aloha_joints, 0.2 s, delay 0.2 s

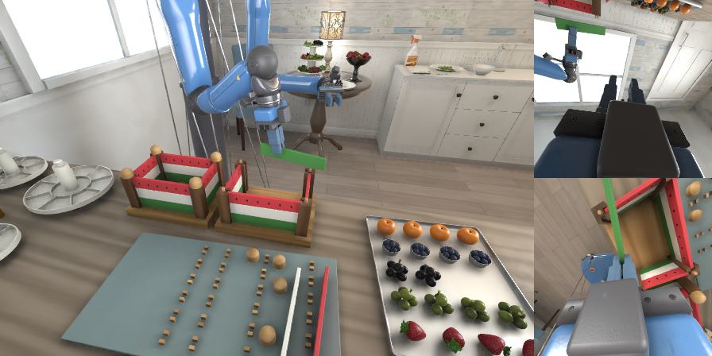R joints 9 0 125 3 -114 -12, 441 -262 199, 20 2 -98, 9 -100 0, 7. L joints 22 -13 101 90 -80 89, 452 130 222, 54 -84 0, 84 54 0, 24. Torso joints 784. Base. Camera 768 -806 539, -46 68 -57, 83 55 -1
[0.387, -0.222, 1.770, 1.573, -1.391, 1.547, 0.25, 0.159, 0.005, 2.176, 0.058, -1.984, -0.215, 0.07, 0.784, 0.000, 0.000, 0.000]

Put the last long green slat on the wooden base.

[0.387, -0.223, 1.771, 1.573, -1.391, 1.547, 0.25, 0.246, -0.117, 2.253, 0.115, -1.964, -0.525, 0.00, 0.784, 0.000, 0.000, 0.000]
